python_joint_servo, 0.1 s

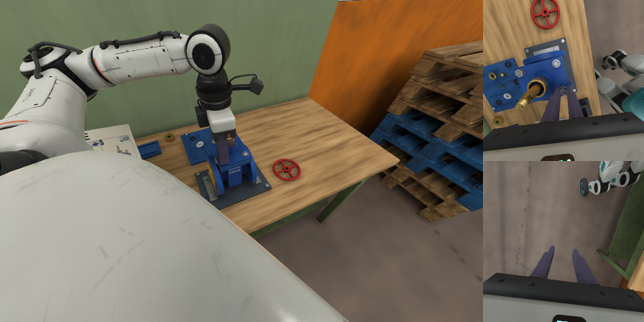R joints -8 125 1 71 126 -93 9, 382 -588 1128, 0 0 -100, 40 92 0, 45. L joints 95 73 -82 130 100 -99 -154, 334 291 990, 0 0 -100, -53 -85 0, 16. Torso joints 361. Base. Head 40 49. Camera 130 50 1328, 50 43 -75, 64 -76 0
right.servo_j([-0.146, 2.181, 0.012, 1.244, 2.192, -1.619, 0.153])
right.gripper.move(0.045)
left.servo_j([1.658, 1.270, -1.425, 2.266, 1.739, -1.729, -2.685])
left.gripper.move(0.016)
torso.move(0.361)
base.move(0.000, 0.000, 0.000)
head.move(0.700, 0.850)

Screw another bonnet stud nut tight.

left.servo_j([1.656, 1.270, -1.422, 2.266, 1.739, -1.730, -2.722])
left.gripper.move(0.031)
